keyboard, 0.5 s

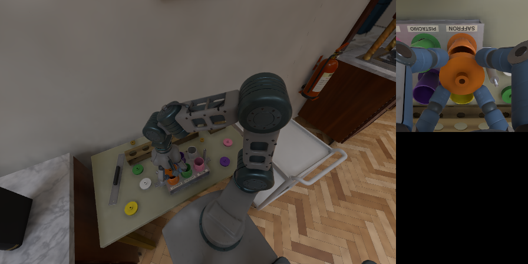R -118 592 305, 0 100 0, -96 0 29, 51, tips 0 -35 157, 35 0 157, 0 35 157, -35 0 157. Base. Camera 752, 0 76 65, 100 0 0

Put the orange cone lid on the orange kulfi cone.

> f24 x15
